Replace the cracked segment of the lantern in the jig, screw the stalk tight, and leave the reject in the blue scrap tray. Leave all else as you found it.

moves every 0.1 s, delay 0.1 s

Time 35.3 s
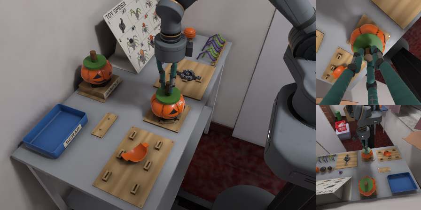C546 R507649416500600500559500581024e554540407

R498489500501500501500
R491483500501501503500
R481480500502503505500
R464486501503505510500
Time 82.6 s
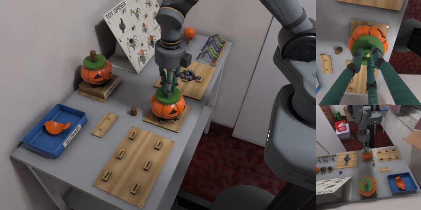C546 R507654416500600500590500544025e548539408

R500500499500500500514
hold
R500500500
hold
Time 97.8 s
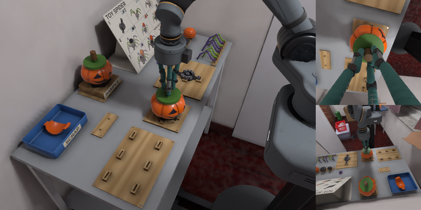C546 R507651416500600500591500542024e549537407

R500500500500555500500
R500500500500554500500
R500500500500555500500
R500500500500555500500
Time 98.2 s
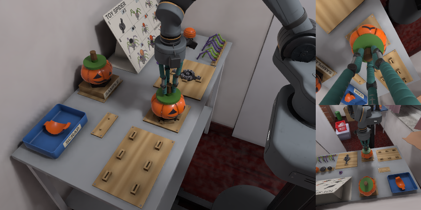C546 R507651416500600500592500460024e549537407

R500500500500554500500
R500500500500555500500
R500500500500555500500
R500500500500554500500e502503501
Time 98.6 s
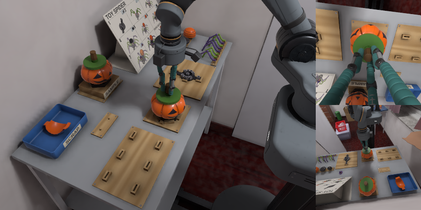C546 R507651416500600500532500405024e549537407

R500500500500554500500
R501500500500555500500
R500500500500555500500
R500500500500554500500
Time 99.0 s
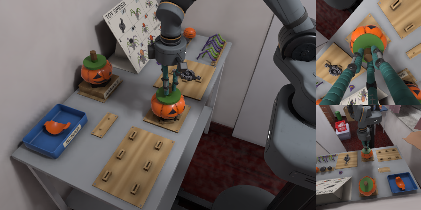C546 R507651416500600500451500413024e549537407

R500500500500554500500
R500500500500555500500
R500500500500555500500
R500500500500555500500
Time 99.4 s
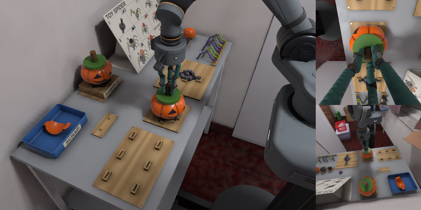C546 R507651416500600500402500478024e548537407

R500500500500555500500
R500500500500554500500
R500500500500554500500e502501500
R500500500500554500500
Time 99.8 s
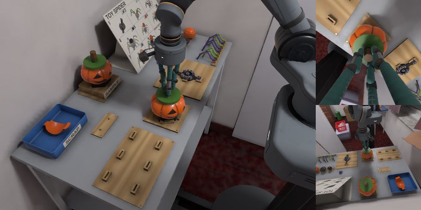C546 R507651416500600500419500558024e548536407

R500500500500555500500
R500500500500555500500
R500500500500551500510
R500500500500533500509
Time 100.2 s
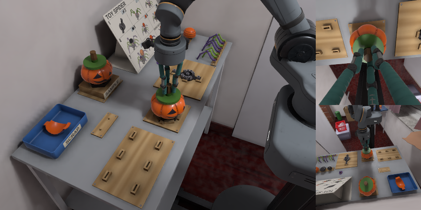C546 R507651416500600500489500599024e548536407

R500500500500510500500
R500500500500481500500
R500500500500457500500
R500500500500447500500
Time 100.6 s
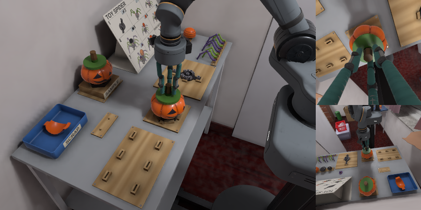C546 R507651416500600500505500600033e548536407

R500500500500445500500
R500500500500445500500
R500500500500445500500e504503501
R500500500500445500500
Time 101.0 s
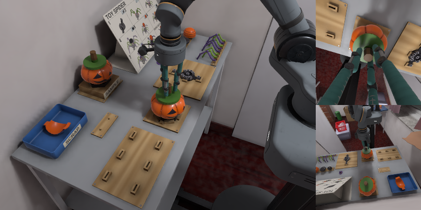C546 R507651416500600500430500572033e548536407

R501500500500446500500
R499500500500446500500
R499500500500446500500
R500500501500446500500
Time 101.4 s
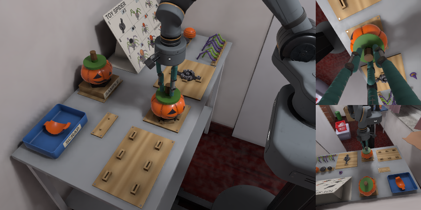C546 R507651416500600500400500496033e548537407

R501500501500445500500
R500500500500445500500
R500500500500446499500
R500500500500446499500
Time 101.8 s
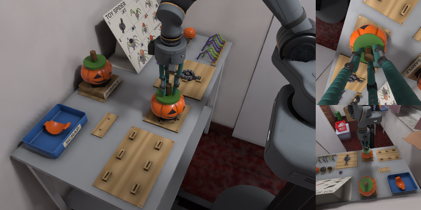C546 R507651416499600500436500423033e549537407

R500500500500445500500
R500500500500445500500e503504501
R500500499500445499500
R500500500500446500500
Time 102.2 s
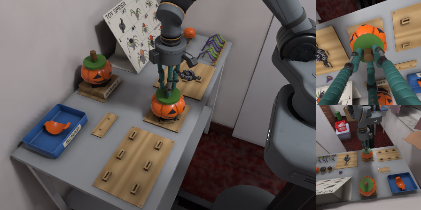C546 R507651416500600500515500401033e549537407

R500500500500446500500
R500500500500446500500
R500500500500445500500
R500500500500445499500
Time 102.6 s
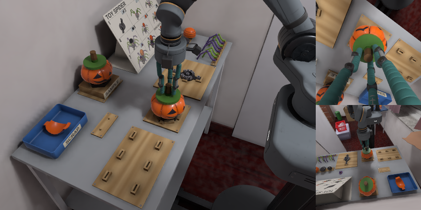C546 R507651416500600500583500444033e549537407

R500500500500446499500
R500500500500446500500
R500500500500445500500
R500500500500445500500
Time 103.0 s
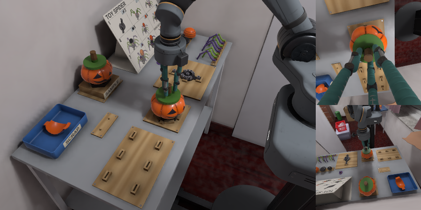C546 R507651416500600500597500524033e549537407

R500500500500449500466
R500500500500467500500
R500500500500486500500
R500500500500496500500
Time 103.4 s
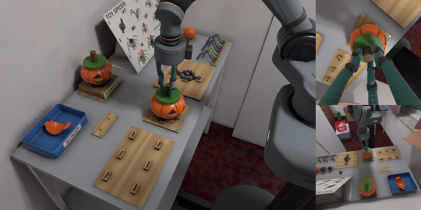C546 R507651416500600500559500581029e549537407

hold
hold
hold
hold
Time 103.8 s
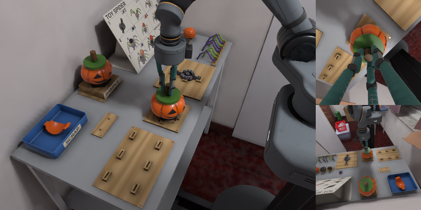C546 R507651416500600500555500583025e549537407

R500500500500523500500e503501500
R500500500500546500500
R500500500500554500500
R500500500500554500500
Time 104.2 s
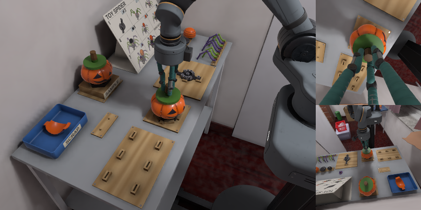C546 R507651416500600500580500559024e549538407

R500500500500554500500
R500500500500555500500
R500500500500555500500e502501500
R500500500500555500500
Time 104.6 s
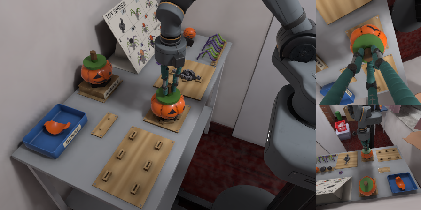C546 R507651416500600500598500480024e549537407

R500500500500554500500
R500500500500554500500
R500500500500555500500
R500500500500555500500
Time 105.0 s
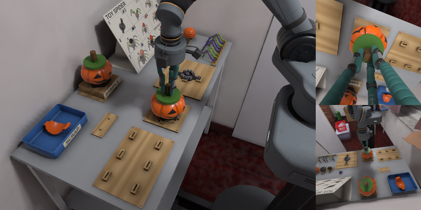C546 R507651416500600500551500414024e549537407

R500500500500554500500
R500500500500554500500e501503501
R500500500500555500500
R501500501500555500500
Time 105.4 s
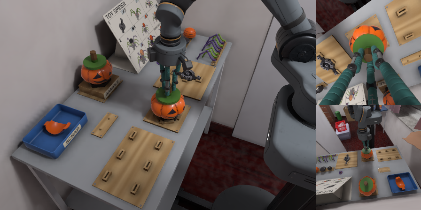C546 R507651416500600500470500405024e549537407

R501500500500555500500
R500500500500555500500
R500500500500554500500
R500500500500554500500
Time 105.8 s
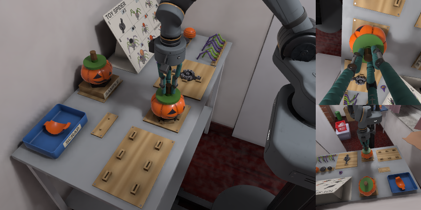C546 R507651416500600500409500459024e549537407

R500500500500554500500
R500500500500555500500
R500500500500555500500
R500500500500555500500
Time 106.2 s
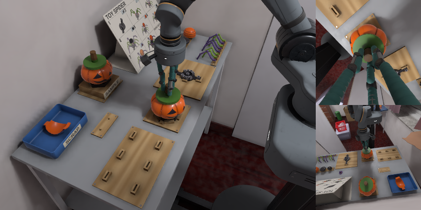C546 R507651416500600500408500540024e548537407

R500500500500554500500e502501500
R500500500500554500500
R501500500500555501500
R500500500500552500510
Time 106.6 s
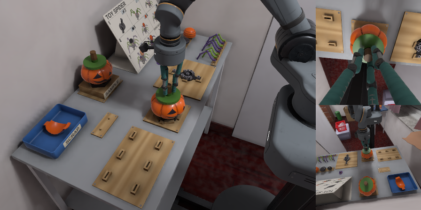C546 R507651416500600500468500595024e548537407

R500500500500534500508
R500500500500510500500
R500500500500480500500
R500500500500457500500
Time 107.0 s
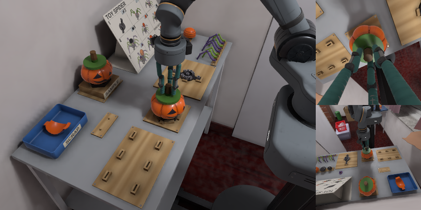C546 R507651416500600500517500598033e548536407

R500500500500447500500
R500500500500445500500
R500500500500445500500
R500500500500446500500
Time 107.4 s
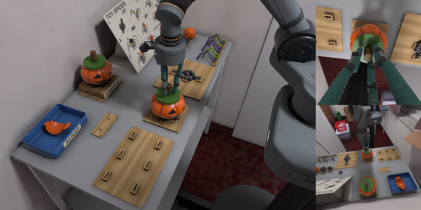C546 R507651416500600500446500584033e548536407

R500500500500446500500e503503501
R500500500500445500500
R501500500500445500500
R500500500500446500500
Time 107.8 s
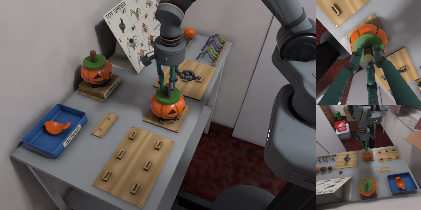C546 R507651416500600500401500517033e548537407

R499500500500446500500
R500500500500445500500
R500500500500445500500
R500500500500449500467
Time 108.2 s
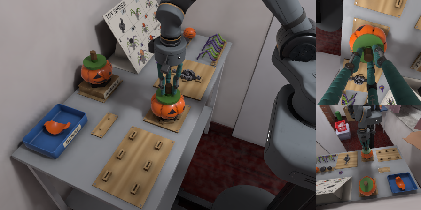C546 R507651416500600500422500438033e548537407

R500500500500467499500
R500500501500490499500
R500500500500519500500
R500500500500543500500
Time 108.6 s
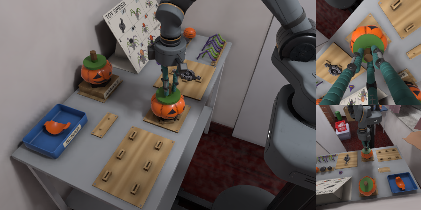C546 R507651416500600500461500408025e548537407

R500500500500553500500e502501500
R500500500500555500500
R500500500500555501500
R500500500500555501500
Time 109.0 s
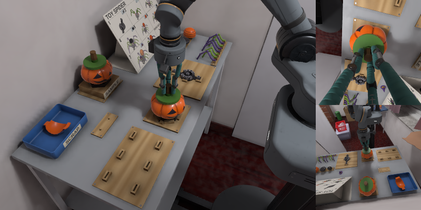C546 R507651416501600500409501458024e548537407

R500500500500554500500
R500500500500554500500
R500500500500555501500
R500500500500555501500e503502501
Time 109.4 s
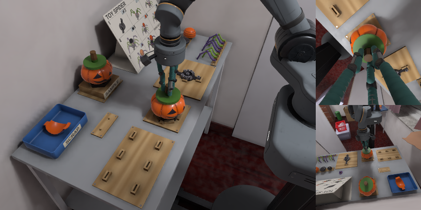C546 R507651416501600500408501539024e548537407

R500500500500555500500
R500500501500556500500
R500500500500557500500
R500500500501553500500
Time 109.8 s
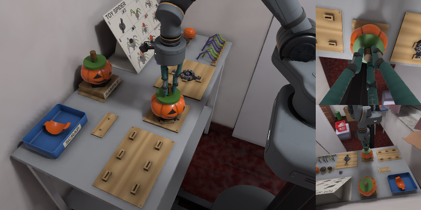C546 R507651416500600499466501594025e548537407

R501500500501534500500
hold
R500500500
hold
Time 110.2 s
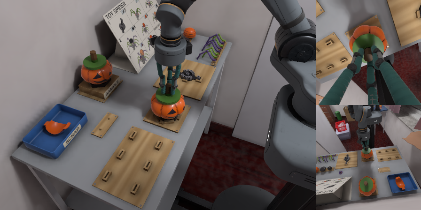C546 R507651416500600501515499599025e548536407

R500500500499501500513
hold
hold
hold
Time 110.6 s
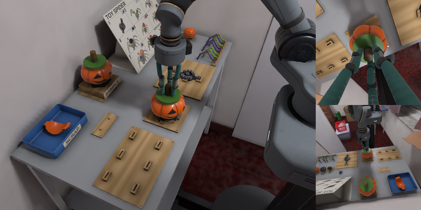C546 R507651416500600500516500599034e548536407

R500499500500500500504
R500493500
R500486500500500500510
R501474500501499501500
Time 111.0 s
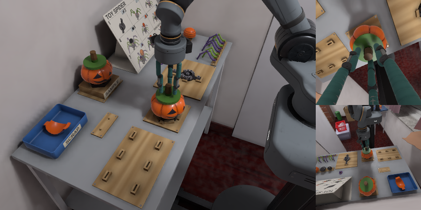C546 R507649416500600500517500599043e548536407

R502465499502497502514
R506466496504493505500
R509472494506489507511
R511475493507487509500
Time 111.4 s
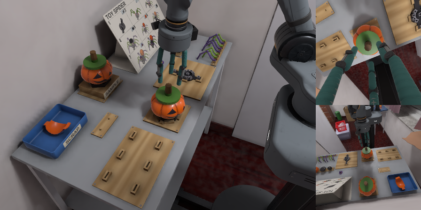C546 R508635415493600504509496600060e558529404

R511477493507487509508
R509481494506489507500
R506486496504492505500
R503493498502496503500
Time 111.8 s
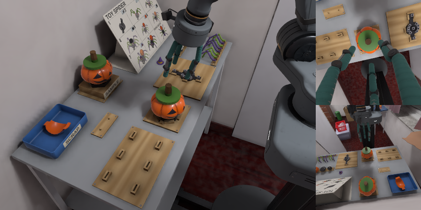C546 R513626413479597512492486599070e575522399

hold
hold
hold
hold
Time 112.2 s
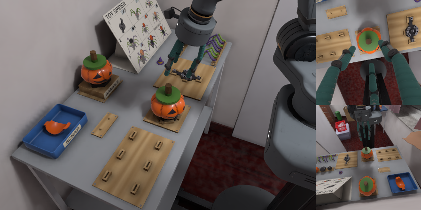C546 R513625412477597513490485598070e579521399

hold
hold
hold
hold
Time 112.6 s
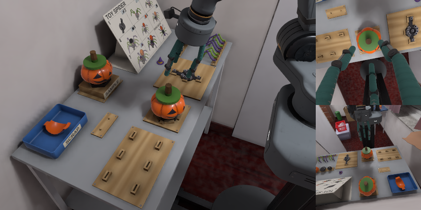C546 R513625412477597513491485598070e579521399

hold
hold
hold
hold
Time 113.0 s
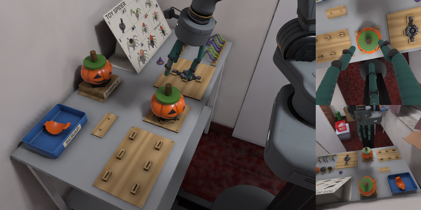C546 R513625412477597513491485598070e579521399

done
